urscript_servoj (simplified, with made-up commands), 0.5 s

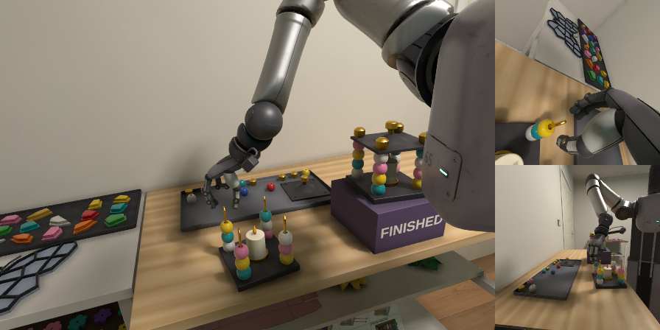R joints 142 36 6 132 33 37 -55, 439 -201 947, 0 0 -100, 99 -14 0, 34, tips 12 16 104, 20 63 106, 5 63 105, -8 34 55. Torso joints 832. Base. Camera 255 316 1239, 22 -91 -36, -98 -20 -9
servoj([2.4807, 0.6284, 0.1040, 2.3023, 0.5702, 0.6395, -0.9632])
rq_move(146)
set_thumb([0.012, 0.016, 0.104])
set_index([0.020, 0.063, 0.106])
set_middle([0.005, 0.063, 0.105])
set_ring([-0.008, 0.034, 0.055])
set_torso([0.832])
set_base([0.000, 0.000, 0.0000])

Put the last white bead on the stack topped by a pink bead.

servoj([2.5757, 0.6981, -0.0474, 2.1459, 0.7426, 0.5512, -0.9593])
rq_move(145)
set_thumb([0.012, 0.017, 0.104])
set_middle([0.005, 0.062, 0.105])
set_ring([-0.009, 0.034, 0.055])
set_torso([0.831])
set_base([0.000, 0.000, 0.0002])
